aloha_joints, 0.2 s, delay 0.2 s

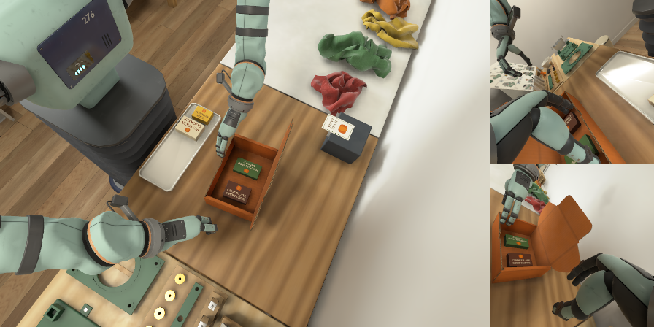R joints 131 70 -147 112 5 5 106, 504 -219 201, 11 10 -99, 73 67 15, 40, tips 13 13 105, 18 65 105, 3 65 105. L joints 120 41 -135 106 15 15 77, 430 41 117, 1 0 -100, -9 100 0, 80, tips 12 7 104, 18 -85 105, 4 -86 105. Torso joints 291. Base. Camera 608 -256 780, -14 36 -92, 87 48 6
[2.093, 0.707, -2.348, 1.858, 0.255, 0.265, 1.337, 0.99, 0.012, 0.007, 0.104, 0.018, -0.085, 0.105, 0.004, -0.086, 0.105, 2.280, 1.219, -2.566, 1.951, 0.095, 0.090, 1.845, 0.49, 0.013, 0.013, 0.105, 0.018, 0.065, 0.105, 0.003, 0.065, 0.105, 0.291, 0.000, 0.000, 0.000]

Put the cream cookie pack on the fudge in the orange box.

[2.057, 0.837, -2.299, 2.251, 0.304, -0.077, 1.334, 0.99, 0.012, 0.007, 0.104, 0.018, -0.085, 0.105, 0.004, -0.086, 0.105, 2.279, 1.218, -2.566, 1.950, 0.096, 0.090, 1.846, 0.50, 0.013, 0.012, 0.104, 0.018, 0.065, 0.105, 0.003, 0.065, 0.105, 0.291, 0.000, 0.000, 0.000]
